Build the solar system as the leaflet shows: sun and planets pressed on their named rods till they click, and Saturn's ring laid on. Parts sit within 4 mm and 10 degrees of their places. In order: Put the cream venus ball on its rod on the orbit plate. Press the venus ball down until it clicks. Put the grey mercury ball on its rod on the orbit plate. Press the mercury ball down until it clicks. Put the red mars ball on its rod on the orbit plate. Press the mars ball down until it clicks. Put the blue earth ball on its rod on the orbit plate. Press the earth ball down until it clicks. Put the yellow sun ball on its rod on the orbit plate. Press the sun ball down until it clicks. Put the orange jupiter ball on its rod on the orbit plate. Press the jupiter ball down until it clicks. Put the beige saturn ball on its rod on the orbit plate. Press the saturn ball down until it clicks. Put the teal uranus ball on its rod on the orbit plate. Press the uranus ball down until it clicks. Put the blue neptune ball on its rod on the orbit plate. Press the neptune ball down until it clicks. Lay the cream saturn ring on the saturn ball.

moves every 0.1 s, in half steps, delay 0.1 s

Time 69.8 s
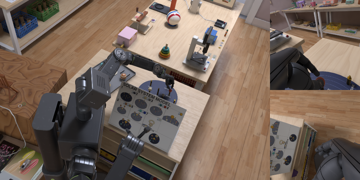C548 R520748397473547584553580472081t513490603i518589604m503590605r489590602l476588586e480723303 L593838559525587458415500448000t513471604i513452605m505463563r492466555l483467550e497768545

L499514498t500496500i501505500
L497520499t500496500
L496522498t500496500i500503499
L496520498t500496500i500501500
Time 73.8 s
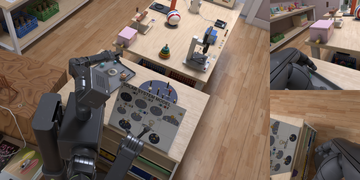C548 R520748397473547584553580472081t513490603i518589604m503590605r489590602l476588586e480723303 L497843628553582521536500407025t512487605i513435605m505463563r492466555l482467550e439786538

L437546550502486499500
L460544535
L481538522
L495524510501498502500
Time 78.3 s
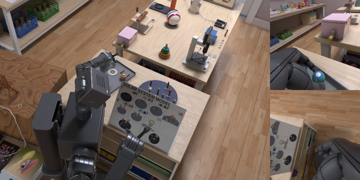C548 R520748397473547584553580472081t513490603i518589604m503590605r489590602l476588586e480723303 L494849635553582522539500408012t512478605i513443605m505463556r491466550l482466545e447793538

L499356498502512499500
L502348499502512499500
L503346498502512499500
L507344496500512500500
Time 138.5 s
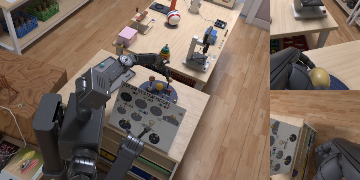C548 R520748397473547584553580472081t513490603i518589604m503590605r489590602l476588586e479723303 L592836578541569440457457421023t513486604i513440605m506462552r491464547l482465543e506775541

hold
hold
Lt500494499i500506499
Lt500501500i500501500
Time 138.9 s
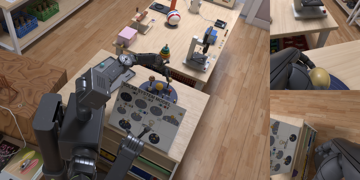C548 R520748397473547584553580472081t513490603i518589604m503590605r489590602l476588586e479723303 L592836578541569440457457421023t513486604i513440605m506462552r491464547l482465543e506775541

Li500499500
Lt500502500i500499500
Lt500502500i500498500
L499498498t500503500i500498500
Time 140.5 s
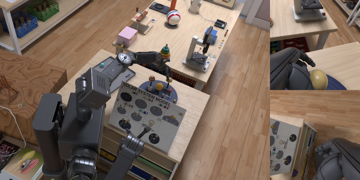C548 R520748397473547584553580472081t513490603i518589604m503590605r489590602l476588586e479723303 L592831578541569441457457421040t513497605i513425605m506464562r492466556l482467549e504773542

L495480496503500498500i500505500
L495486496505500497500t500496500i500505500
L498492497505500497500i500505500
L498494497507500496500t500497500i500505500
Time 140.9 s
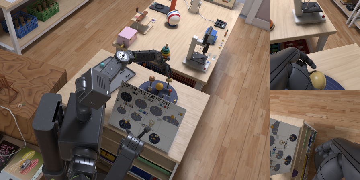C548 R520748397473547584553580472081t513490603i518589604m503590605r489590602l476588586e479723303 L591829578542570442456460420031t513492604i513432605m506464562r492466556l482468550e501771544

L498494497507500496500t500496500i500505500
Lt500496500i500505500
L498494497505500497500t500496500i500505500
L496496498505500497500t500496500i500505500
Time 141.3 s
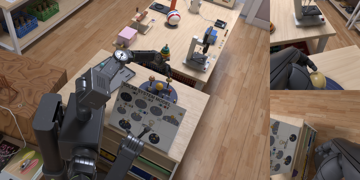C548 R520748397473547584553580472081t513490603i518589604m503590605r489590602l476588586e479723303 L592828578543571444456463418024t513488604i513438605m506464562r492466556l482468550e500770544

L498496497507500496500t500496500i500505500
L499496498507500496500t500496500i500505500
L499496498507500496500t500496500i500505500
L499498498508500497500t499495500i500505500
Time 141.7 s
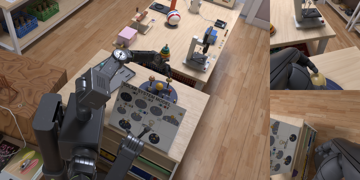C548 R520748397473547584553580472081t513490603i518589604m503590605r489590602l476588586e479723303 L592828578544572447455467417017t513483605i513444605m506464562r492466556l482468550e498770545

L496498498t499495500i500505500
L498498497505500497500t499495500i500505500
L496498498505500497500t500495500i500506500
L498500497507500496500t500495500i500506500
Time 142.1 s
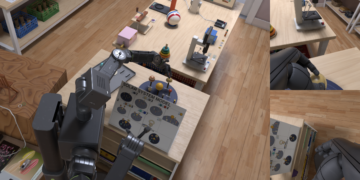C548 R520748397473547584553580472081t513490603i518589604m503590605r489590602l476588586e479723303 L592828578546573450454471416006t512476605i513451606m506464562r492466556l482468550e497770546

L498500497507500496500t500495500i501506500
L498500497507500496500t500495500i501506499
L498500497505500497500t500495500
L496500498505500497500t500495500
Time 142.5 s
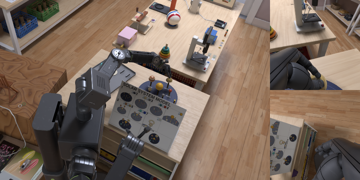C548 R520748397473547584553580472081t513490603i518589604m503590605r489590602l476588586e479723303 L592829577547574452454474415000t513471605i514457605m506464562r492466556l482468550e495769546

L497506499505500497500t500495500i500501500
L497514499t500495500e507500500
L499520498i499500500e512500497
L499522498t501490497i502509497m500500499r500500499l501499499
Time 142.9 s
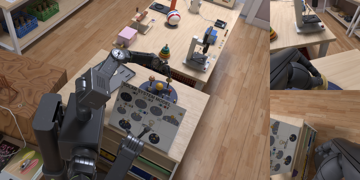C548 R520748397473547584553580472081t513490603i518589604m503590605r489590602l476588586e479723303 L592830578548574454454477415000t512468605i514458605m506464562r492466556l482468550e495769546

L498524497t501487495i502510496m500500497r500500497l501500498
Lt501493498i501504499l501500498
L500516496t500490496i500506497m500500497l500500498
L500502496r500499498
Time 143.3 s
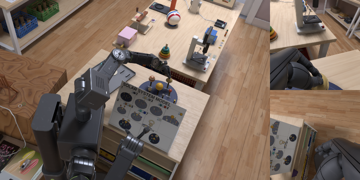C548 R519748396473547584553580472081t513490603i518589604m503590605r489590602l476588586e480723303 L591831578549574454454478414000t513468605i515460605m506464559r492466553l482467548e496769546

L500492496t500491497i500505498
L497484495t501498499i500498500m500500501r500500501l500500501
L497480495t501505500i499491501m500500503
Lt501507500i499489500m500500504
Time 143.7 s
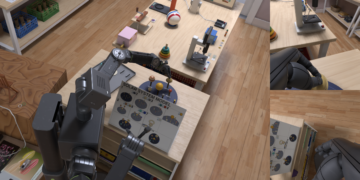C548 R520748397473547584553580472081t513490603i518589604m503590605r489590602l476588586e480723303 L592830578548574454454477415000t512468604i514456605m506464560r492466553l482467548e495769546

Li498491500r500500502l500500501
Ll500500502
hold
Lr500500501
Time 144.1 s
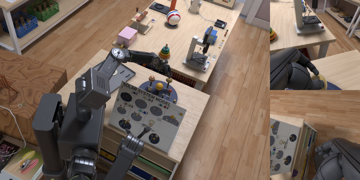C548 R520748397473547584553580472081t513490603i518589604m503590605r489590602l476588586e479723303 L591828577548574454454477415005t513474604i513448605m506464563r492466555l482467550e495768546

L497494499t500503500i500497500
L494474502t500509500i500492500
L486450504t500503500i500497500
L463428516t500506500i500494500
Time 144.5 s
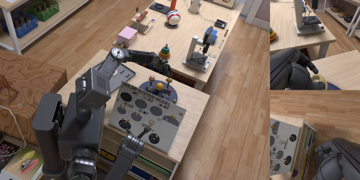C548 R520748397473547584553580472081t513490603i518589604m503590605r489590602l476588586e479723303 L591826578548574454454477415014t513479605i513442605m506464563r492466555l482467550e493768547

L436416529501500502500t500509500i500491500
L406414543503502501500t500510500i500490500
L389420552506506501500
L378428559508508502500
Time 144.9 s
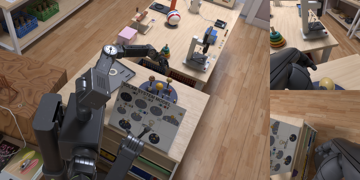C548 R520748397473547584553580472081t513490603i518589604m503590605r489590602l476588586e479723303 L579813584547575455453478414027t513488605i513433605m506464563r492466555l482467550e481765549

L375436561510510501500
L373442562510510501500
L371448561510510501500e426506495
L368454561508510502500e431510492
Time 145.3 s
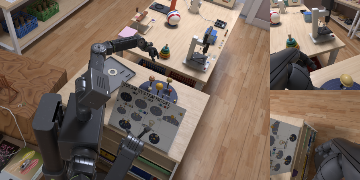C548 R520748397473547584553580472081t513490603i518589604m503590605r489590602l476588586e480723303 L559803595545578457449482416029t513489605i513432605m506464563r492466555l482467550e467765549

L365460560508508502500e437514490
L361466558508508502500
L360472556508506502500
L358480553507502503500
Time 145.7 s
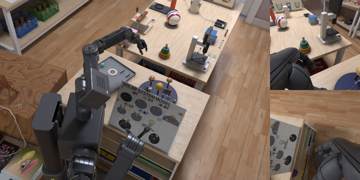C548 R520748397473547584553580472081t513490603i518589604m503590605r489590602l476588586e480723303 L537798605542581459446486417029t513489605i513432605m506464563r492466555l482467550e456767548

L357486551506496501500
L355492548506490501500
L353500544508486502500
L353506541508482502500
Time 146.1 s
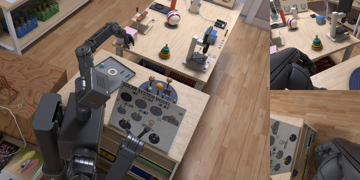C548 R520748397473547584553580472081t513490603i518589604m503590605r489590602l476588586e480723303 L514796613543582463449489415029t513489605i513432605m506464563r492466555l482467550e447768545

L353514537507480503500
L356520535507478503500
L357530532508476502500
L362546529511474502500
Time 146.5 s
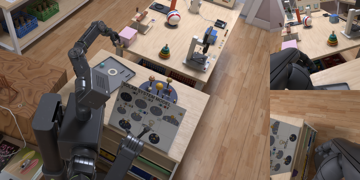C548 R520748397473547584553580472081t513490603i518589604m503590605r489590602l476588586e480723303 L491800620546584472460492409029t513489605i513432605m506464563r492466555l482467550e438770541

L368562527511472502500
L382584523509478504500
L400602521508484505500
L424622515507490503500
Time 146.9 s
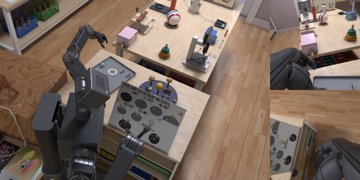C548 R519748397473547584553580472081t513490603i518589604m503590605r489590602l476588586e480723303 L471812625548586482472496404029t513489605i513432605m506464563r492466555l482467550e433776537

L450634511505492504500
L473638503505494504500
L491632501505496504500
L503618498
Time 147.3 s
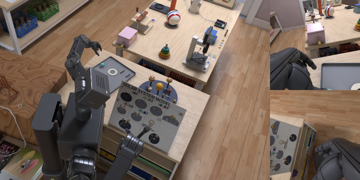C548 R519748397473547584553580472081t513490603i518589604m503590605r489590602l476588586e480723303 L465834627548587486475499403029t513489605i513432605m506464563r492466555l482467550e438787537

L511598495504498502500
L511576495
L510554496502498503500
L505532497
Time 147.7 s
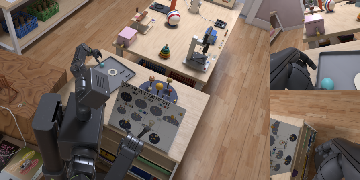C548 R520748397473547584553580472081t513490603i518589604m503590605r489590602l476588586e480723303 L466848626547587488476500403029t513489605i513432605m506464563r492466555l482467550e444793538

hold
hold
hold
hold
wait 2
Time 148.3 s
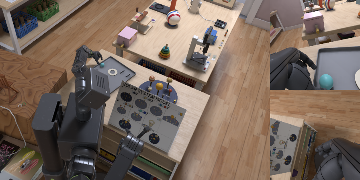C548 R519748397473547584553580472081t513490603i518589604m503590605r489590602l476588586e480723303 L467850626547588489476500403029t513489605i513432605m506464563r492466555l482467550e445794538

hold
L502498499
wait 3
L506510494
L511522491
L512530490
L513526491
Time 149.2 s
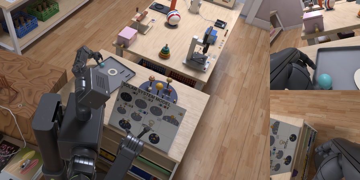C548 R519748397473547584553580472081t513490603i518589604m503590605r489590602l476588586e480723303 L468853625547588489477500403029t513489605i513432605m506464563r492466555l482467550e446795537

L510520494
L507512496
L503506498
hold
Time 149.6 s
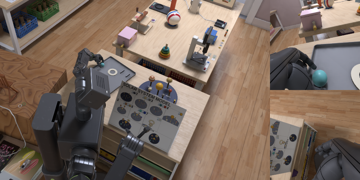C548 R520748397473547584553580472081t513490603i518589604m503590605r489590602l476588586e480723303 L470856625547588489476500403029t513489605i513432605m506464563r492466555l482467550e447797537

hold
Lt500496500i500503500
Lt500494500i500505500
hold
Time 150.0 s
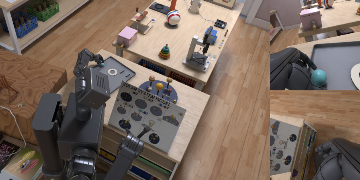C548 R520748397473547584553580472081t513490603i518589604m503590605r489590602l476588586e480723303 L470856625547588489476500403024t513486605i513435605m506464563r492466555l482467550e448797537

Lt500495500i500505500
Lt500496500i500504500
Lt500496500i500504500
Lt500496500i500504500
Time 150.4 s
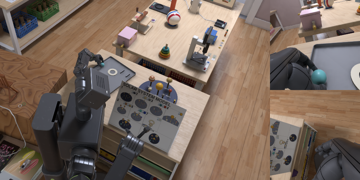C548 R520748397473547584553580472081t513490603i518589604m503590605r489590602l476588586e480723303 L470856625547588489476500403017t513481605i513440605m506464563r492466555l482467550e448797537

Lt500499500i500501500
Lt500495499i500505499m500500499r500500499l501500499
Lt500490498i501509498m500500497r500500497l501500498
Li501510498
Lt501489498i502511498m500500497l501500498
Li501511498m500500497r500500498l501500498
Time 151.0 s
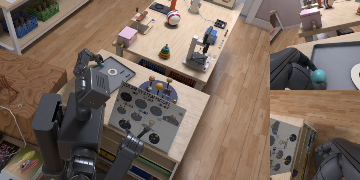C548 R520748397473547584553580472081t513490603i518589604m503590605r489590602l476588586e480723303 L470856625547588489476500403015t513480605i513441605m506464560r492466553l482467548e448797537

Lt501489497r500500498
Lm500500497r500500498l500500498
hold
Lm500500497r500500498l500500498
